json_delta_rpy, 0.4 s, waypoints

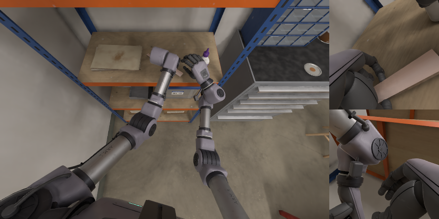R 661 16 1067, 63 72 -30, 11 30 95, 30, tips 15 24 125, 22 69 126, 5 69 125, -13 70 122, -33 70 110. L 722 111 947, 8 10 -99, -96 28 -5, 17, tips 15 -24 108, 23 -67 110, 5 -45 63, -12 -43 56, -28 -40 51. Base. Camera 214 13 1540, 35 9 -93, 24 -97 0

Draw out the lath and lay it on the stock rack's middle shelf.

{"right": {"position": {"x": -0.2, "y": -0.1, "z": 0.0}, "thumb": {"thumb_x": 0.1, "thumb_y": 0.1, "thumb_z": 0.0}, "index": {"index_x": -0.1, "index_y": 0.5, "index_z": 0.2}, "middle": {"middle_x": 0.0, "middle_y": 0.3, "middle_z": 0.1}, "ring": {"ring_x": -0.4, "ring_y": 0.5, "ring_z": 0.2}, "little": {"little_x": -0.3, "little_y": 0.1, "little_z": 0.0}}, "left": {"position": {"x": -0.5, "y": -0.2, "z": -2.7}, "rotation": {"roll": -0.1, "pitch": 0.0, "yaw": 0.0}, "grip": 0.26, "thumb": {"thumb_x": 0.2, "thumb_y": 7.0, "thumb_z": 0.4}, "index": {"index_x": 0.6, "index_y": -6.3, "index_z": -0.5}, "middle": {"middle_x": 0.0, "middle_y": 0.5, "middle_z": 1.5}, "ring": {"ring_x": 0.0, "ring_y": 0.5, "ring_z": 1.5}, "little": {"little_x": 0.1, "little_y": 0.5, "little_z": 1.0}}, "base": {"forward": 0.0, "left": -0.2, "turn_left": 0.0}}
